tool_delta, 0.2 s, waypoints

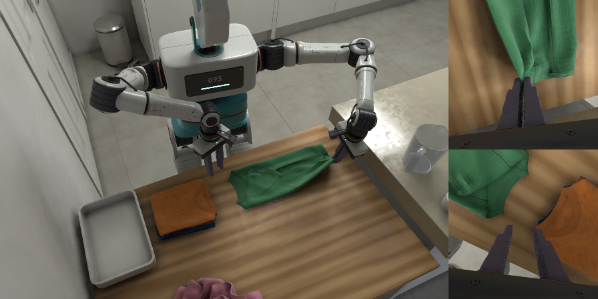R -53 1040 751, 4 100 -8, -73 -2 -68, 36. L 403 1073 816, -7 98 16, -35 -18 92, 4. Base. Camera 1952, -2 78 63, 100 2 0

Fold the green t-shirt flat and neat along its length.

L499489509496500500501 B500500500
